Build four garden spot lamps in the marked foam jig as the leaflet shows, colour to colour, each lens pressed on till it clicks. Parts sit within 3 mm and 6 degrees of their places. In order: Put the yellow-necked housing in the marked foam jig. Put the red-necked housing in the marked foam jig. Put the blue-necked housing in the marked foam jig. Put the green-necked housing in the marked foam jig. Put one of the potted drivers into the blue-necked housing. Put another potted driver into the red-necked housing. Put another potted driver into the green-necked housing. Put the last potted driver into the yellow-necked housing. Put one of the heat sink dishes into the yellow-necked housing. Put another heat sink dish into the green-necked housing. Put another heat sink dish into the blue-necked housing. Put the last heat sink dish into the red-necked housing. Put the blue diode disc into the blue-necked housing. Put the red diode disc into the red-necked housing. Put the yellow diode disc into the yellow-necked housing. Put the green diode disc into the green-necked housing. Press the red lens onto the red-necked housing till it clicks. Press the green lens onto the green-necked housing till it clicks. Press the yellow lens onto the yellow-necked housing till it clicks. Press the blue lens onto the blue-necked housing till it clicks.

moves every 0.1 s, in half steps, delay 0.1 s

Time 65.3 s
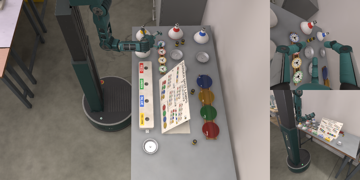C562 R532884557568547556573459445060t500462652i533519652m467519652e443861534

B504499473
B503499479
B502499486
R499500502 B501499492
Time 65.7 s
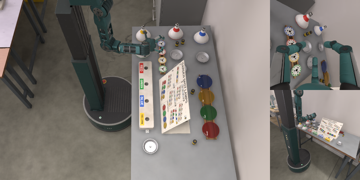C562 R535884549572547551569459440060t500462652i533519652m467519652e445861532

hold
hold
hold
hold
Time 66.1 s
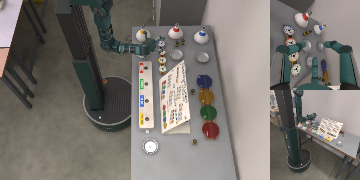C562 R536884548573547550568459439060t500462652i533519652m467519652e445861532

hold
R492502523506498500500 B500500500
R480504550515496498500
R467506580521494498500
R460506599528492497500
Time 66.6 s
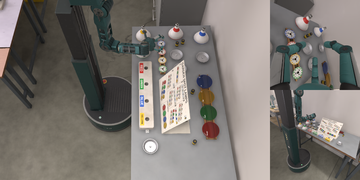C562 R534885553572544554569462438060t500462652i533519652m467519652e442861533

R456506608532492498500
R453506611532492498500
R451508609532490498500
R447512608534490499500
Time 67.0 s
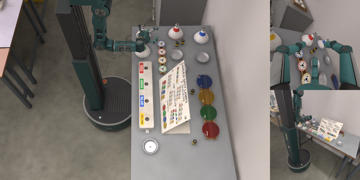C562 R524886577570530565572475435060t500462652i533519652m467519652e431859533

R438528595535490499500
R429548576535492501500
R429570538528498504500
R434582505520504503500
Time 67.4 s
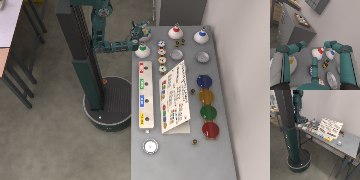C562 R511891598565512575576491435060t500462652i533519652m467519652e428859526

R450570486512506501500
R467550485506506502500
R484526491
hold
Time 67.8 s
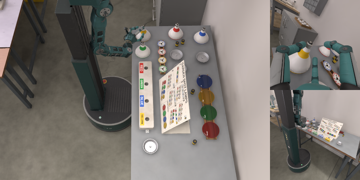C562 R500906597568505573573500432060t500462652i533519652m467519652e428859524

hold
hold
hold
Rt500488500i491495500m506496500
Ri491495502
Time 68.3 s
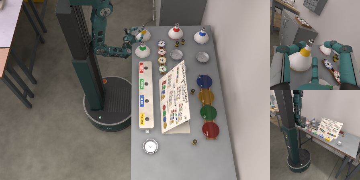C562 R499907596568505573573500432060t500461652i533519652m467519652e428859524

Ri490494501
Ri489494500
Ri490494499
Ri493496499
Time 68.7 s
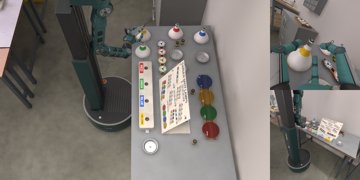C562 R499907596568505573573500432053t500450652i521512654m473516652e428859524

hold
hold
hold
R513512514
R527522530
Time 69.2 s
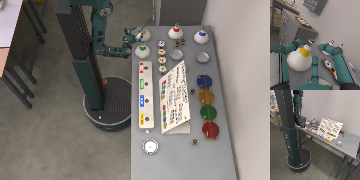C562 R499907596568505573573500432050t500450652i516509653m473516652e428859524

R532524536502498501500
R530522533
R521514529
R510506524
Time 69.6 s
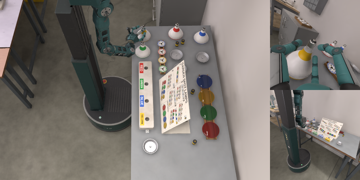C562 R506912603568505573573501432050t500450652i516509653m473516652e440860528

R503502511
hold
hold
hold
